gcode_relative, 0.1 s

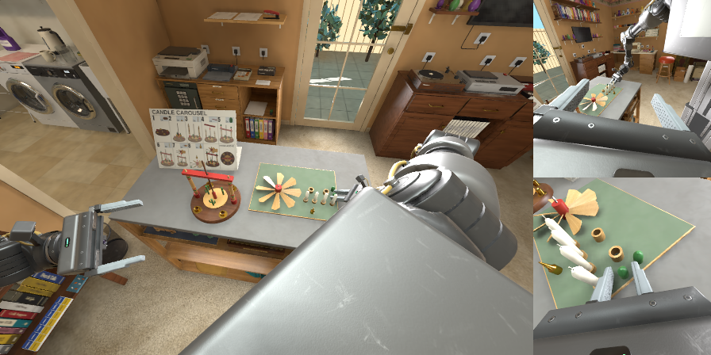R 301 -619 26, 78 16 -61, 20 -98 0, 33. L 427 53 369, -37 -93 -7, -88 37 -29, 110. Base. Head -39 50. Camera 110 -49 757, 50 -41 -76, -64 -77 0

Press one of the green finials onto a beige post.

T1 G91 G1 X0.0 Y0.0 Z0.0 A0.0 B0.0 C0.0 S0.0
